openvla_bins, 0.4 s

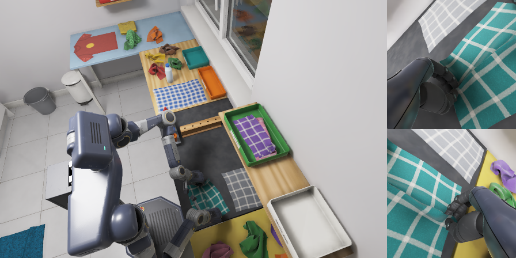R 108 500 1256, 0 58 81, 94 -28 20, 0, tips 16 45 120, 23 59 124, 6 58 123, -10 40 59, -21 40 53. L 28 346 1367, 1 58 81, -97 19 -12, 0, tips 16 -45 120, 23 -59 124, 6 -58 123, -10 -41 57, -21 -40 52. Base. Camera 1338, -6 -56 -82

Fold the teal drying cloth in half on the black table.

126 129 128 128 128 128 0 128 130 128 128 126 128 128 126 128 128 129 127 128 128 127 126 129 128 128 127 129 0 129 126 127 128 130 127 127 130 127 127 127 127 128 127 127 128 128 128
